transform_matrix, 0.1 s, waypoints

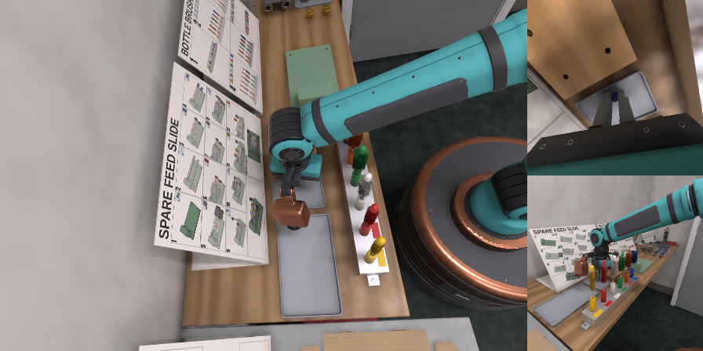R 651 -174 19, 0 0 -100, -87 50 0, 12. Camera 709 144 731, 3 -46 -89, -94 29 -18
matrix: -0.496 -0.869 0.002 0.651 -0.869 0.496 0.004 -0.174 -0.004 0.000 -1.000 0.019; gripper: 0.012

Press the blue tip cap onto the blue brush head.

matrix: -0.501 -0.865 0.002 0.651 -0.865 0.501 0.003 -0.174 -0.003 0.000 -1.000 0.021; gripper: 0.000
